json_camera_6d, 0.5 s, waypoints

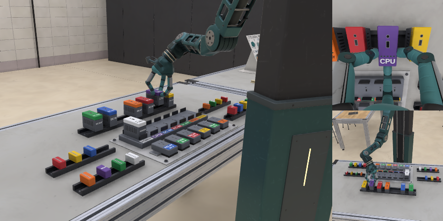R -31 -78 1373, -18 88 43, 93 1 37, 31, tips 0 -26 151, 23 13 151, -16 9 148. Base. Camera 1245, 2 -95 -31
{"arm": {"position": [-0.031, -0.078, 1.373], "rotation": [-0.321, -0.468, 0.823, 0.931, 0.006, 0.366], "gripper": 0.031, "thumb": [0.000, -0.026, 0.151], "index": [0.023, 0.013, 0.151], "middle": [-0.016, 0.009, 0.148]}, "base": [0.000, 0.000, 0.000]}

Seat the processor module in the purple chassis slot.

{"arm": {"position": [-0.035, -0.118, 1.278], "rotation": [-0.321, -0.469, 0.823, 0.930, 0.005, 0.366], "gripper": 0.016, "thumb": [0.000, 0.010, 0.128], "index": [-0.020, -0.013, 0.113], "middle": [0.019, -0.011, 0.119]}, "base": [0.000, 0.000, 0.000]}
